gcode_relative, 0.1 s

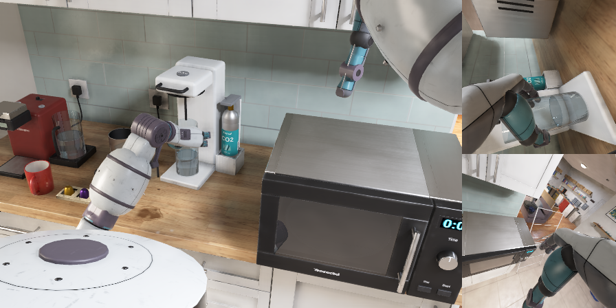R 598 61 623, 0 0 -100, 100 0 0, 119, tips 21 -14 152, 30 130 154, 6 130 155. L 635 834 136, 28 78 -56, -94 33 0, 71, tips 21 -11 153, 30 -105 154, 5 -100 155. Camera 119 -321 822, 45 74 -50, 86 -50 2

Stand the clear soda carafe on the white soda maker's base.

T2 G91 G1 X-0.1 Y-1.0 Z-0.1 A0.0 B0.0 C0.0 S71.0
T2 M100 (index) 0.0 -1.0 0.0
